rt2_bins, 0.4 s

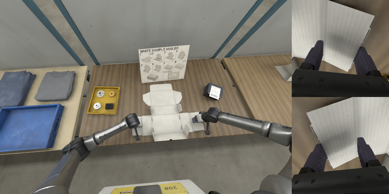R 333 -424 44, 0 4 -100, 0 100 4, 66. L 332 62 43, 0 -3 -100, 0 100 -3, 66. Base. Head -4 66. Camera 219 -4 815, 41 -3 -91, -7 -100 0

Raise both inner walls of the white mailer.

0 128 113 121 134 127 129 82 128 142 121 123 129 129 81 128 128 128 128 128
